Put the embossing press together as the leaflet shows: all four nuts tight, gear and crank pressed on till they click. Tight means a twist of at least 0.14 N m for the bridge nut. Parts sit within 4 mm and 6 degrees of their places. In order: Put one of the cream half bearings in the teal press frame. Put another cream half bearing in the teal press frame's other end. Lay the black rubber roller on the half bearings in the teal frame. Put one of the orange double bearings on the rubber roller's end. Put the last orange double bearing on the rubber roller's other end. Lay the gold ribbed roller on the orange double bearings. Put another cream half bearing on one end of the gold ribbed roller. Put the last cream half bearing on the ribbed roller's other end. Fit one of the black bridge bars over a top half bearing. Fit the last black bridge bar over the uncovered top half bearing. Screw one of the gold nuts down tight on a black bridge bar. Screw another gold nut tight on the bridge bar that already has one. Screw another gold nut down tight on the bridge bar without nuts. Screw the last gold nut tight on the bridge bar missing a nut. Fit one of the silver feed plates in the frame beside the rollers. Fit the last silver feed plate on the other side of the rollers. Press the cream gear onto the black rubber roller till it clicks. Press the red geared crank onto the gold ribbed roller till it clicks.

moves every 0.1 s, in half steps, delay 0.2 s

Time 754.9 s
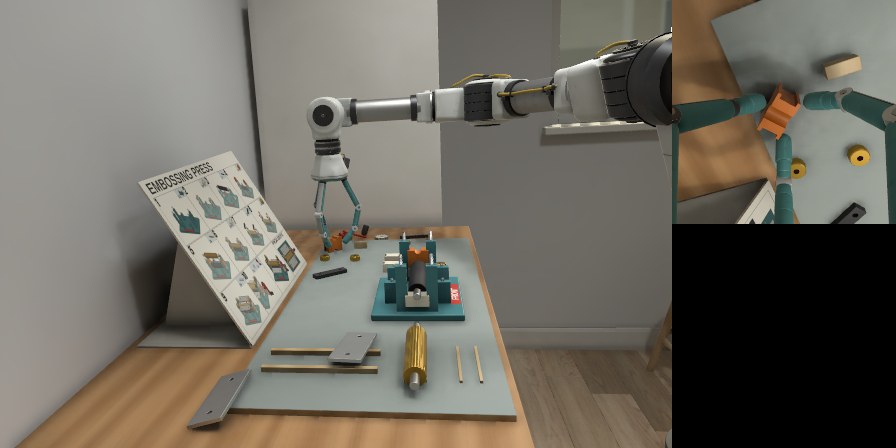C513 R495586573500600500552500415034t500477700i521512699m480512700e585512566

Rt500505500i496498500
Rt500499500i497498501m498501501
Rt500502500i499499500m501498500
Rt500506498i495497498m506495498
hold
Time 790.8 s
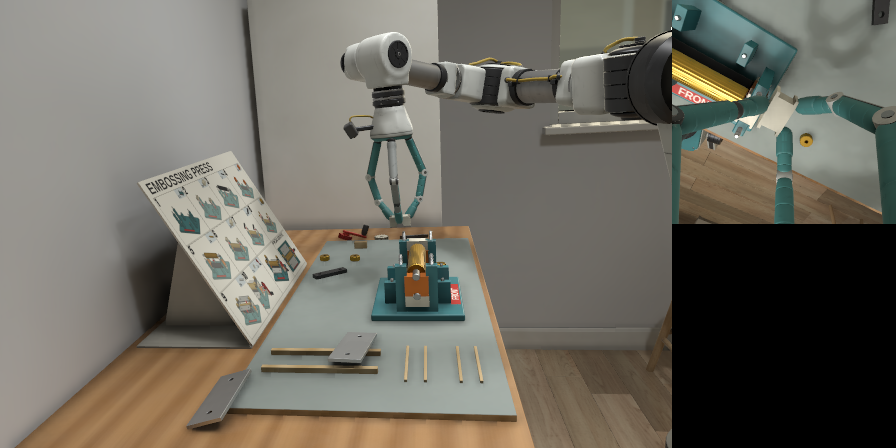C513 R527559508506600498517501598025t500479699i516509699m485509699e590505568

R501498341499500491500
R503504349499500491500
R504510373
R504514403500500494500
R503514438
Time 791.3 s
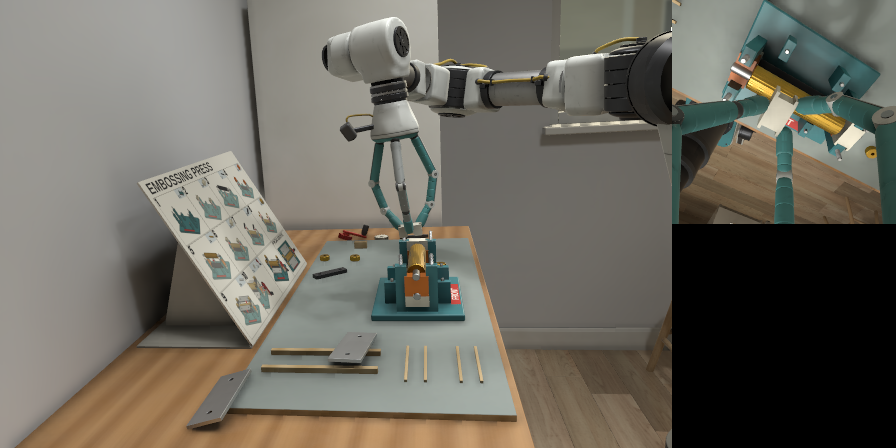C513 R527557477512599497517501598025t500479699i516509699m485509699e565505555

R502512467
R502508486
hold
hold
hold
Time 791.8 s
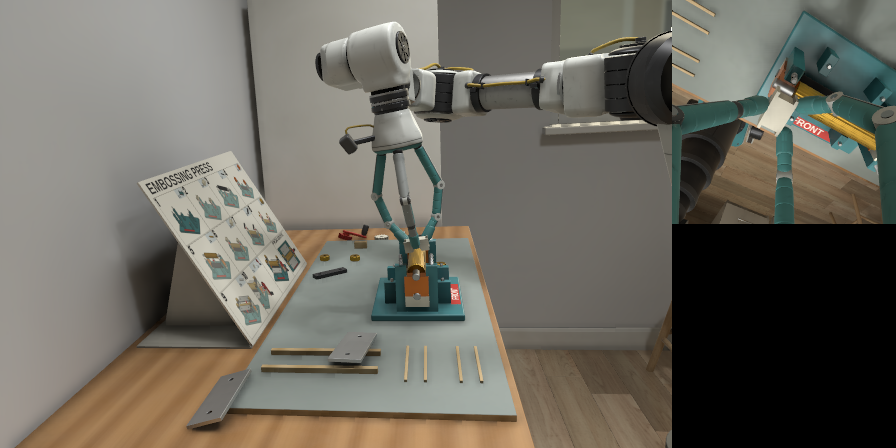C513 R527560467514599498517500598025t500479699i516509699m485509699e555506547

R501498498
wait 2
R501500498
R501504498502500501500
R500510500504500501500
R500516500
R503522499504500501500
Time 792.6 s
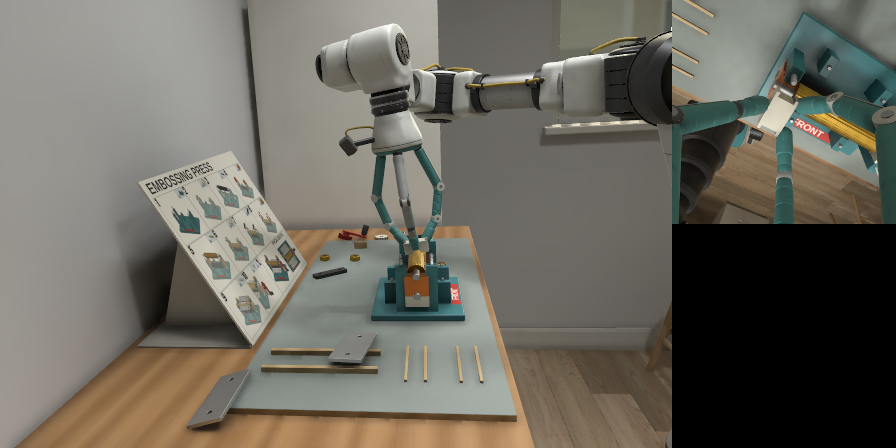C513 R527561467514599498517500598025t500479699i516509699m485509699e555507547

R503524499
R503520499
R501514498
hold
R499502497
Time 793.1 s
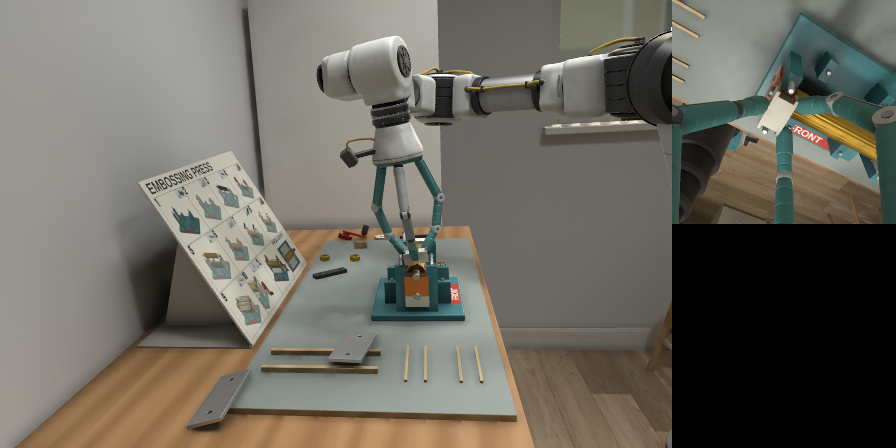C513 R527565468514599499517498598025t500479699i516509699m485509699e555508546

R499500497501500504500
R501500498500500506500
R505502497503500511500
R507502498503500516500
R508504496503500518500
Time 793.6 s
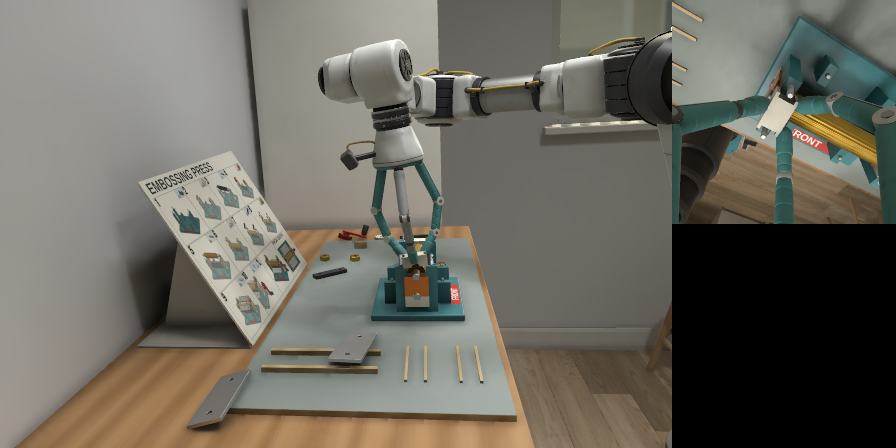C513 R526566468512599500517498598025t500479699i515509699m485509699e555509547

R508506496503500518500
R508506496502500513500
R505506497
R505504497501500504500
hold
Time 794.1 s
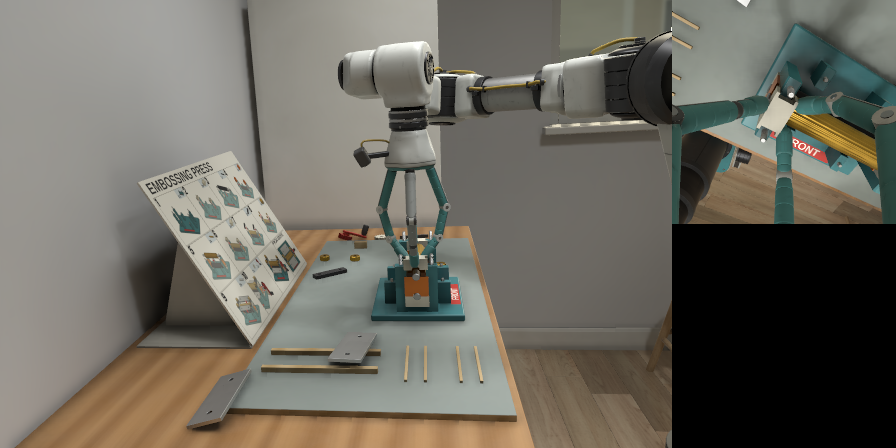C513 R527568467501600501518498598025t500479699i515509699m485509699e557508548

hold
hold
R503500499
R503502499
R503506499
R503510497
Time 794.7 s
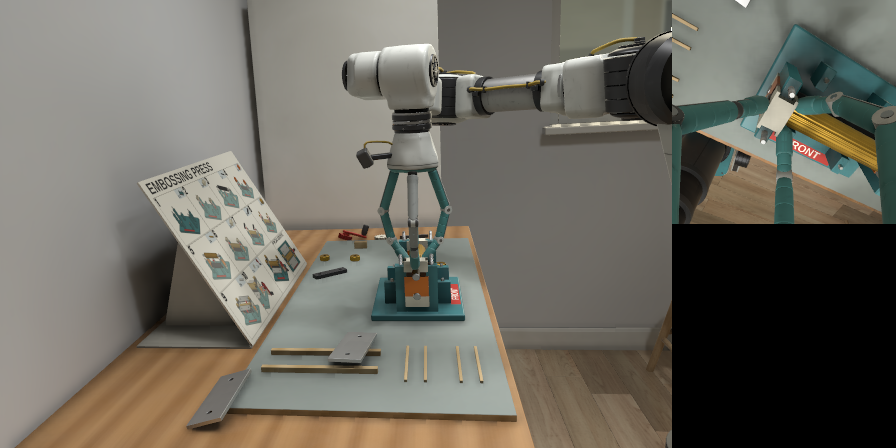C513 R527569467500600502518499598025t500479699i515509699m485509699e557509548

R503510497e505498504
R503508497t500504500i499497499m501497499
Rt500501500i500499500m500499500
Rt500499500i501500500m500501500
Ri501501500m499501500
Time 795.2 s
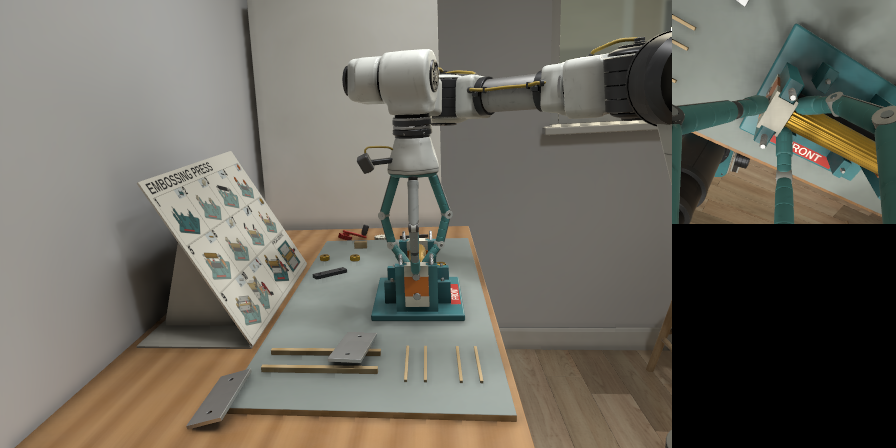C513 R527571467500600502518498598025t500478699i515509699m485509699e557509549

R501500498t500498500i502501500m498501500
Rt500498500i503501500m497501500
Rt500495500i506503500m493503500
Rt500496500m494503500
Rt500499500i504502500
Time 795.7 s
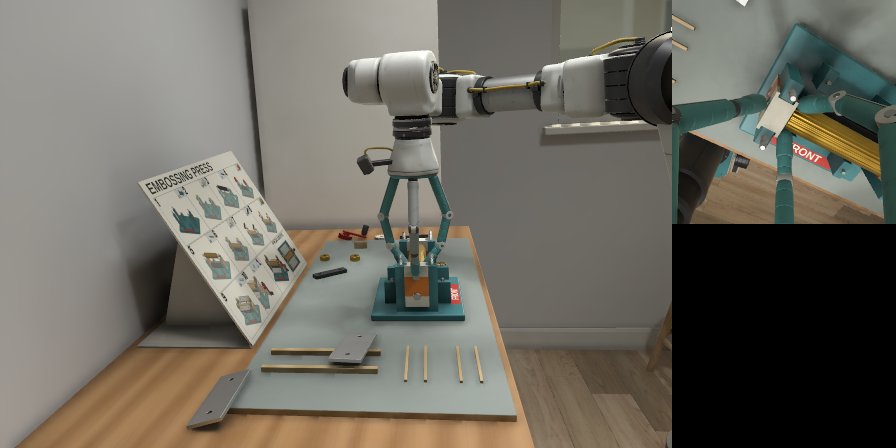C513 R527571467500600502518499598031t500476699i518510699m482511699e557508549

Ri502501500
Rt500501500
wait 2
R503490499
R503480499
R499462504500498500500
R494448513500496500500i499500500m501499500
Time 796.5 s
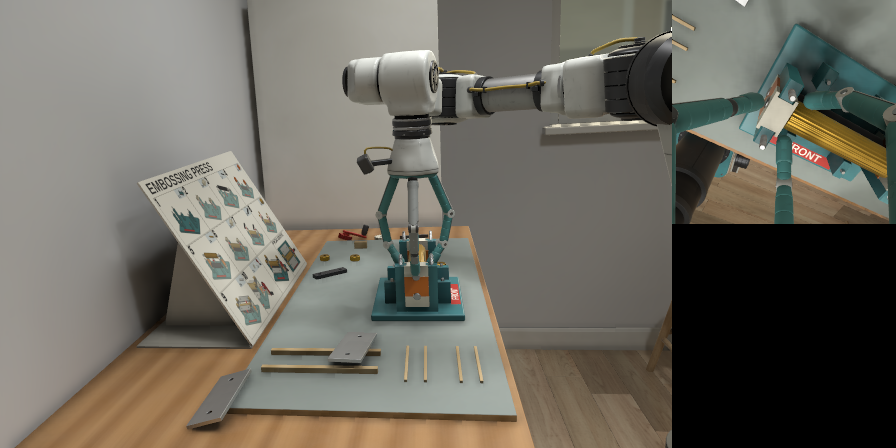C513 R527570467500600502518499598041t500473699i523513699m477513699e557508549

R481446534500488500500m500500501
R466454558500482500500m500500501
R451478587500472500500m499500500
R439506610501466498500m500500499
R430530624500462500500
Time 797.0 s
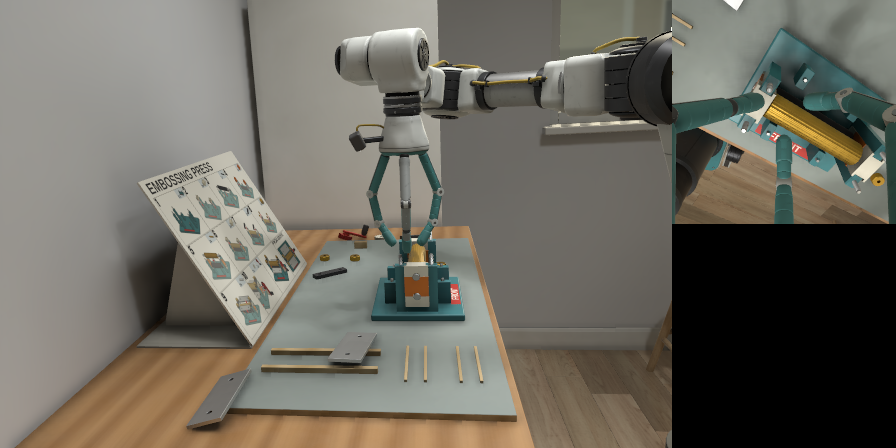C513 R523562473500600501511499599040t500473699i523513699m477513700e560505551

R426546631500460500500
R427554634500458500500
R426558636500458500500
R426560636499458502500e536510520
R427558634501460503500
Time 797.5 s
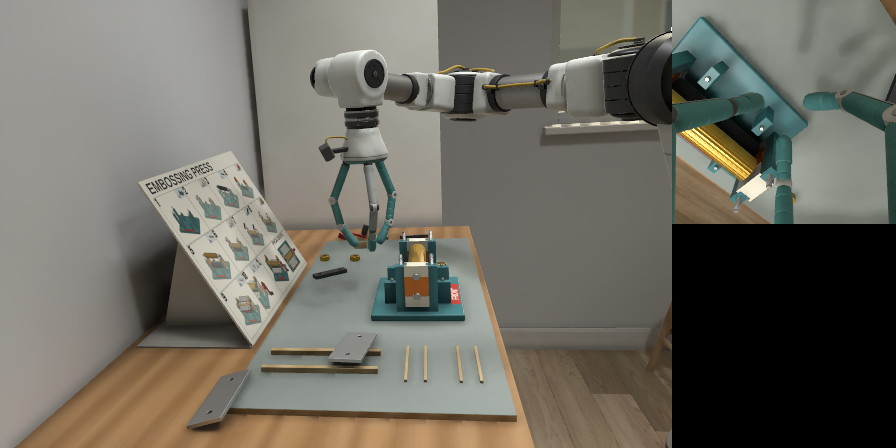C513 R509569498501600500485500599040t500473699i522513699m477513699e571508559

R433554623501462503500
R439546609501466503500
R454536584501472503500
R468524559501480503500
R483512532
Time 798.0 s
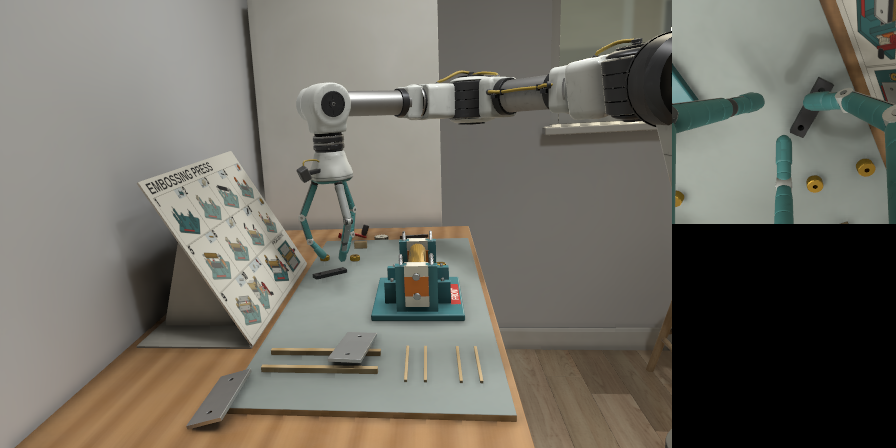C513 R495580523501600499460501592040t500473699i522513699m477513699e575510561

hold
hold
hold
hold
R501502498
R501508498
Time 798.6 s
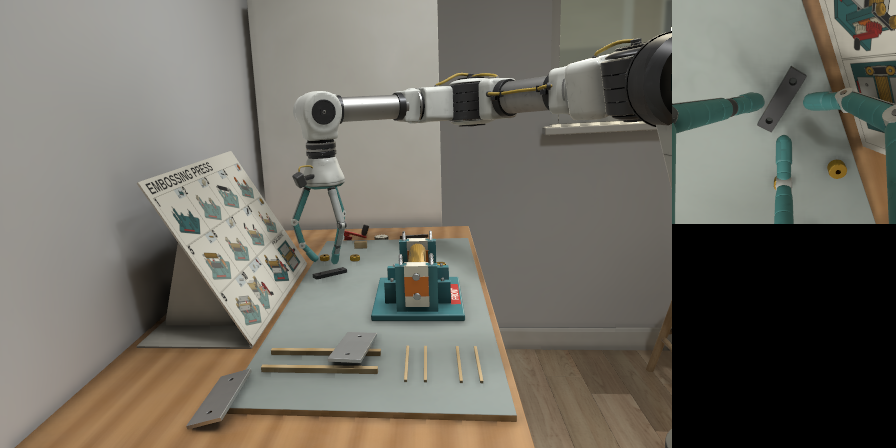C513 R491583529500600500454500589040t500473699i522513699m477513699e575511561

R501518498
R501526498
R501530498
R503530499
R503524497
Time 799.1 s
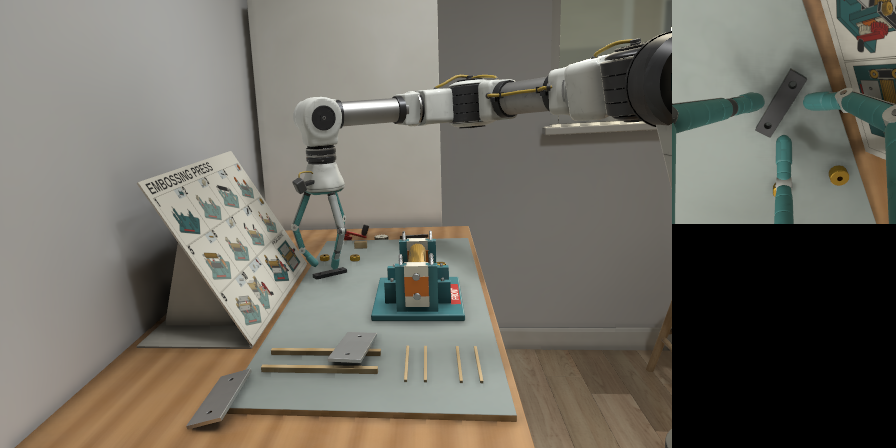C513 R491586529500600500454500589040t500473699i522513699m477513699e575512561

R503518497
hold
hold
Rt500502500i498499500m502499500
Rt500508500i494496500m506496500
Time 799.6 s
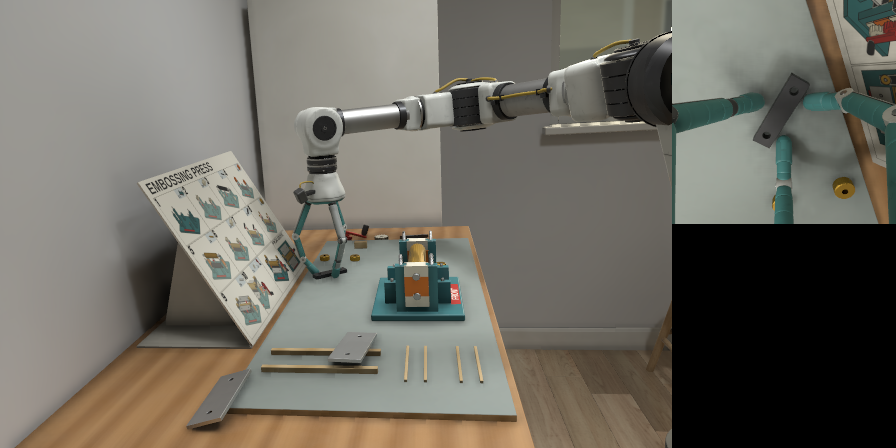C513 R491590529500600500454500589040t500474699i522513699m477513699e575513561

Rt500511500i491494500m509495500
Rt500503499i496497499m503498499
Rt500506498i491495497m509495497
Rm507496498
R503500499i494496499m505496499
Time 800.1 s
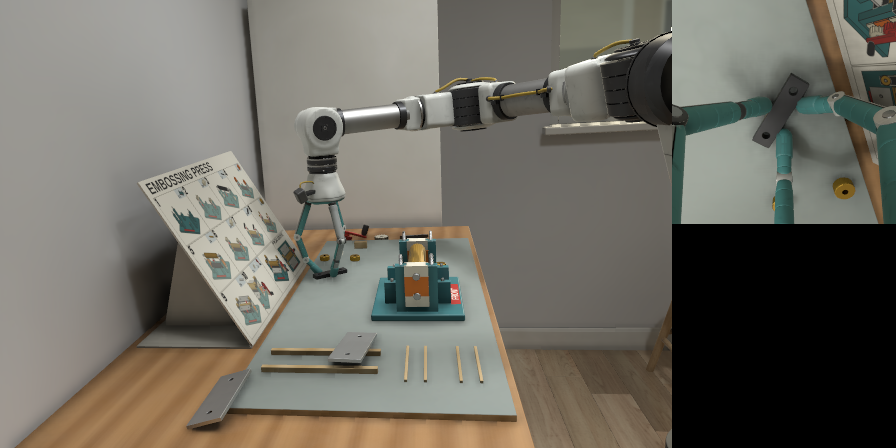C513 R491591529500600500454500589026t500481699i516510699m483510699e575513561

Ri499496500m501497500
Rm500496500
Rt500506499i500495500m500495500
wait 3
R503494499
R503484499i500495499m500495499
R511468493502504501500
R524448485500510500500
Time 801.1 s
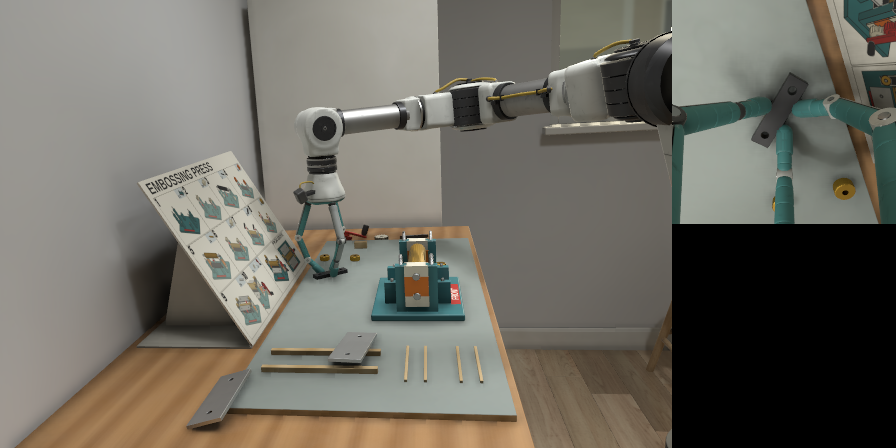C513 R491591529500600500454500589020t500481699i512508698m487508698e575513561

R545430471500518500500t500507498i501495499m499495499
R566420458500528500500
R586414448500536500500
R600412440500542500500
R607412436498546499500
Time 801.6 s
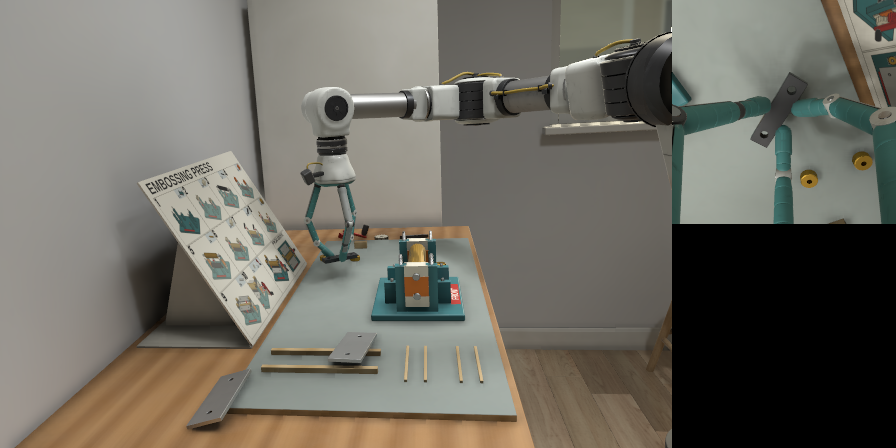C513 R498580525499600500464500593020t500480699i512507698m487507698e578511563

R610414433499548497500e544474519
R613420432499550497500
R612432433499550497500
R602452439499544497500
R586474448499538497500
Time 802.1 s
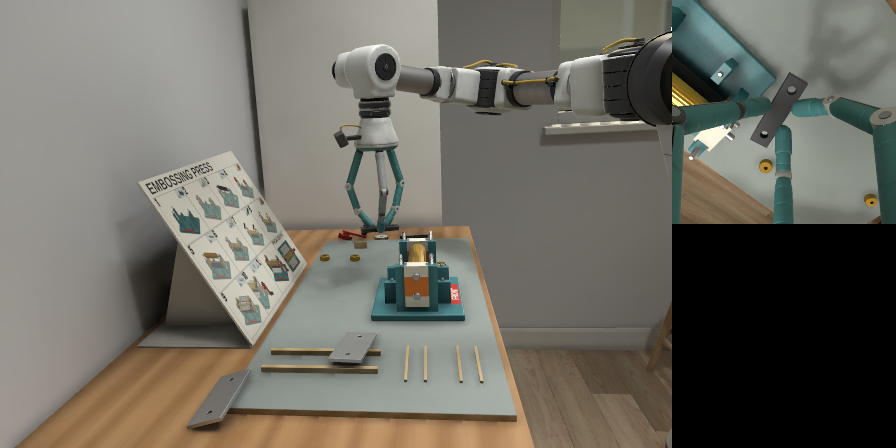C513 R519563512499600500495500600020t500480699i512507698m487507698e588506567

R561496461499526497500
R538512474499516497500
R519518487
R511516493
hold
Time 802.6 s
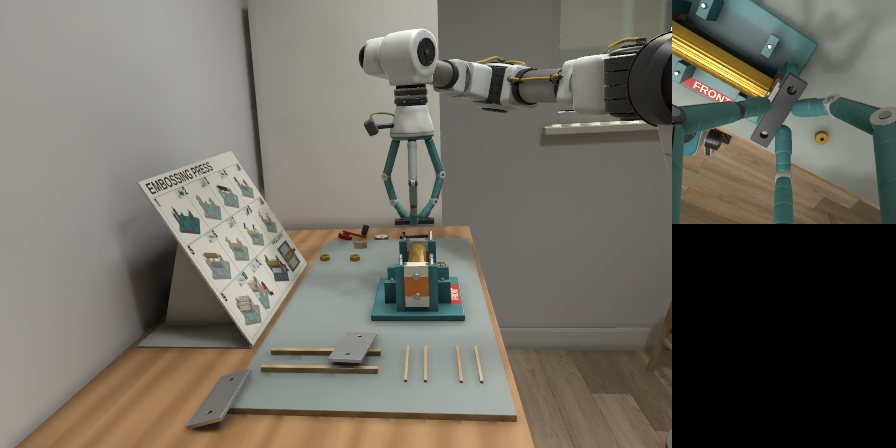C513 R533561504500600500516500599020t500480699i512507698m487507698e592504568

hold
hold
R501498498
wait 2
R501498498499500502500
R502500501497500503500
R501504503495500503500
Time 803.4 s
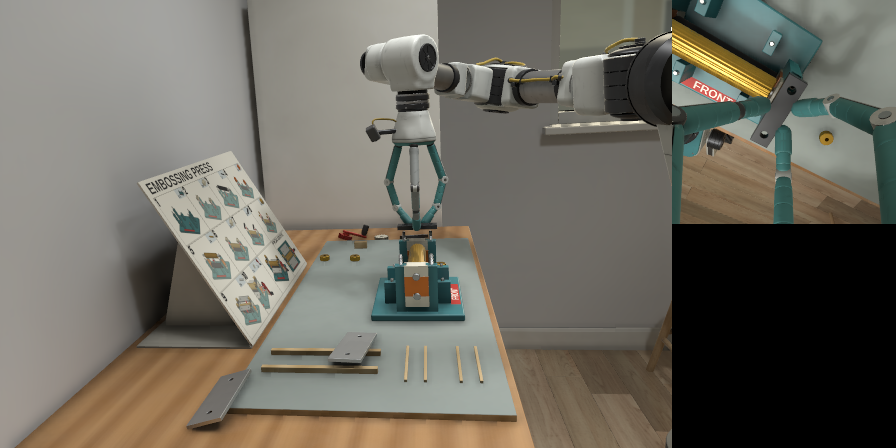C513 R534562504500600499516501599020t500480699i512507698m487507698e593505569

R501506503493500502500
R502506501495500503500
R503508499
R503510497
R503512497
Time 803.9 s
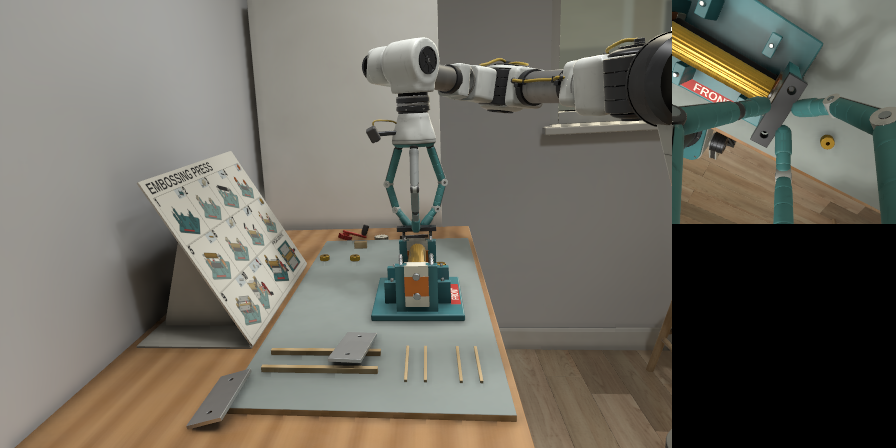C513 R533564504499600496517504599020t500480699i512507698m487507698e595505569

R501514498
R503514499
R503512499
R503510497t500506498i501497500m500497500
Rt500502499i500499500m500499500
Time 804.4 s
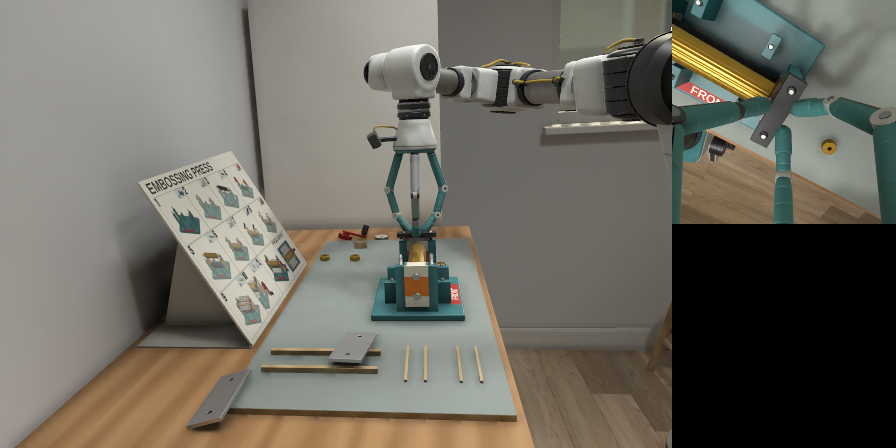C513 R533567504498600496516504599020t500480699i512507698m487507698e596506570

Rt500499500i501500500m499500500
Rt500499500i501501500m498501500
R501498498t500498500i502501500m497501500
Rt500498500i503501500m497501500
Rt500497500i504502500m496502500
Rt500498500i504502500m495502500
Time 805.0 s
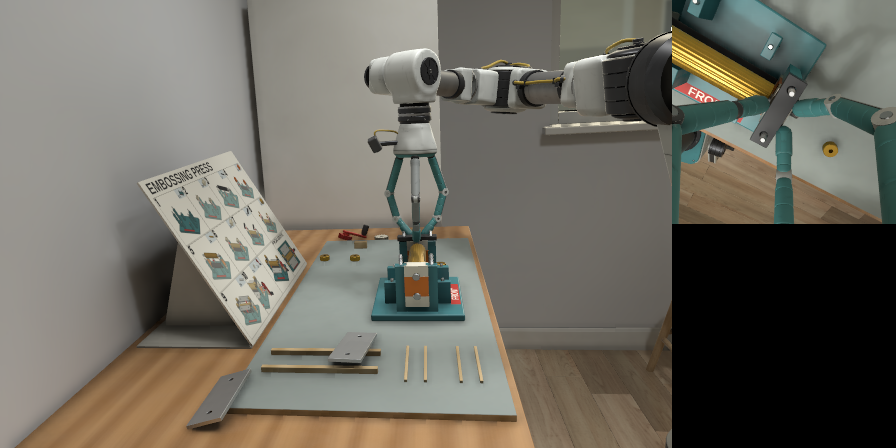C513 R533568504498600496516504599023t500478699i513508698m486508698e597506570

Ri505503501m496503501
Ri504502501
Ri503502501m498502501
Ri502501501
Rm499501501
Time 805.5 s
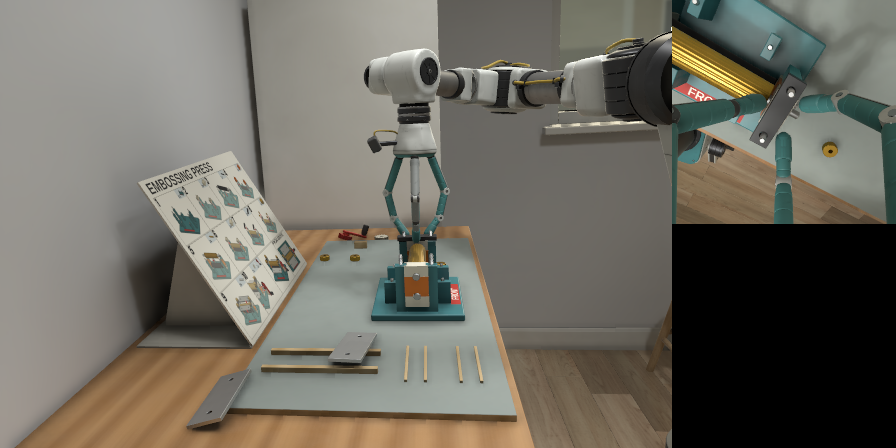C513 R533568504498600496516504599034t500476699i520512699m480512699e597506570

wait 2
R503490499
R504482501
R505474516500496500500
R507470538500492500500t500498501i501501500m499501500
R510478573498488499500
R515490604498484499500
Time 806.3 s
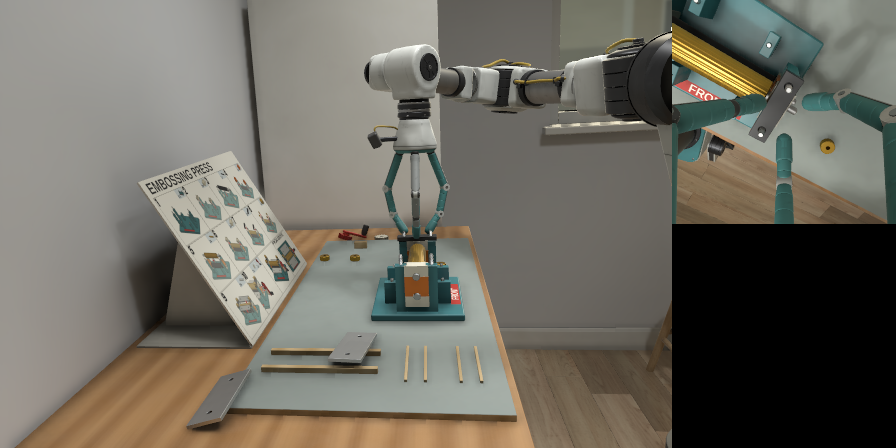C513 R534566506498600496515505599037t500476699i521513700m479513700e597506570

R520510631498480499500i501500500m499500500
R522524646497476501500
R523534655497474501500
R524538657497474501500
R526540660497474501500e582494499
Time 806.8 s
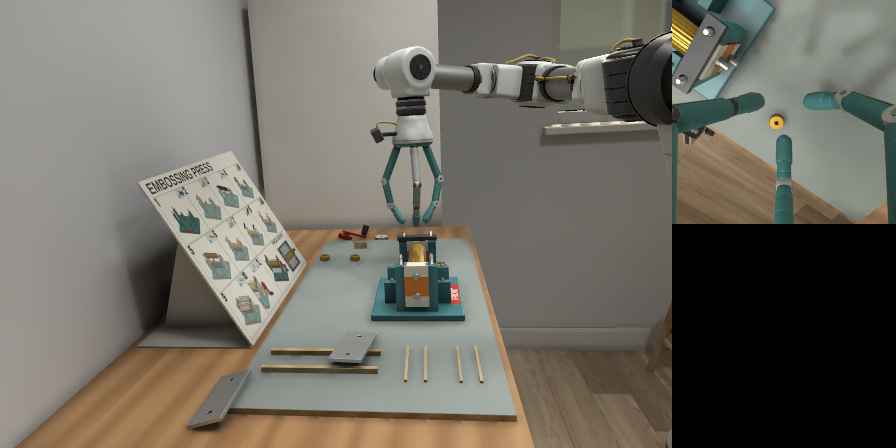C513 R536566528499600493503507600040t500474700i523513700m477513700e614504573

R526540660497474501500
R524540659499474504500
R524542659499474504500
R524542659499474504500
R524540657499474504500
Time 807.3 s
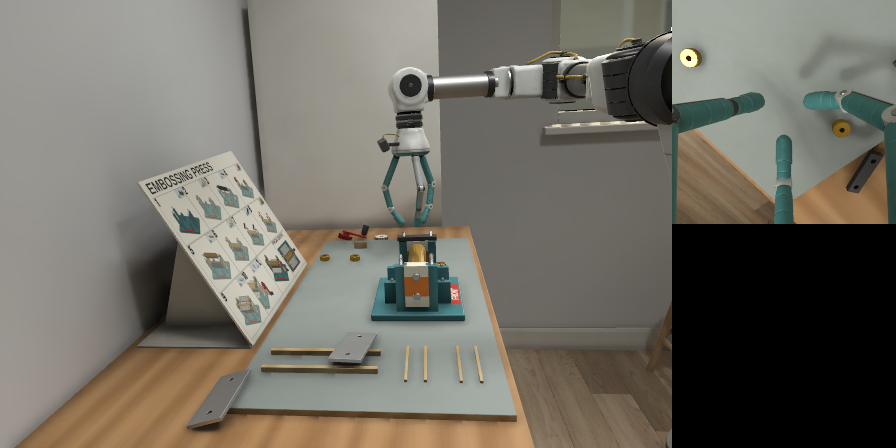C513 R540575560500600490485510598040t500474700i523513700m477513700e629502572

R524538647499476504500
R520532631501478504500
R518524599501484504500
R511516569501488504500
R507508536
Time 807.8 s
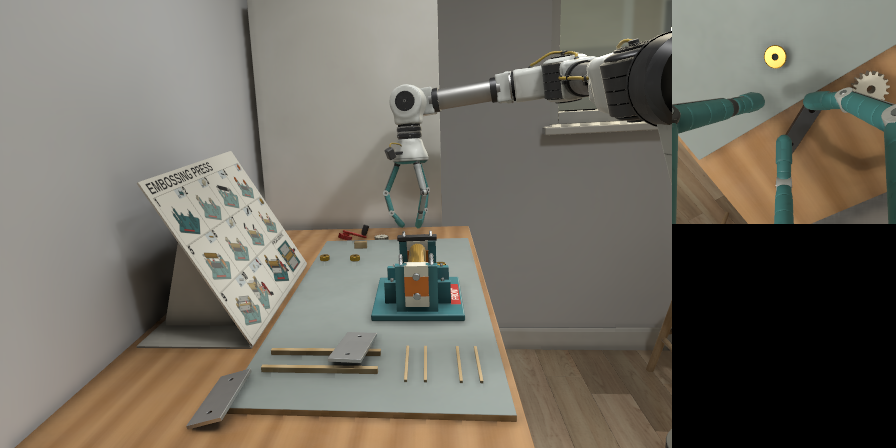C513 R544583590499599488469511594040t500474700i523513700m477513700e631501572

R505502516
hold
hold
hold
hold
